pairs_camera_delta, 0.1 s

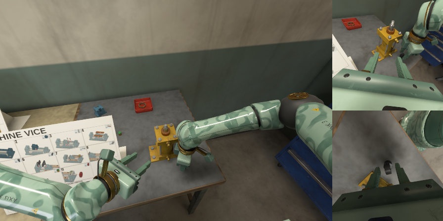R 77 228 608, 0 73 69, -32 65 -69, 42. L -86 168 475, 47 -16 87, 84 37 -39, 48. Base. Head -13 44. Camera 622, 0 -72 -69

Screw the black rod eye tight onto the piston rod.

R: position x=+0 y=-1 z=+0 grip=-40 | L: position x=+0 y=+0 z=+0 | base forward=+0 left=+0 turn_left=+0.0
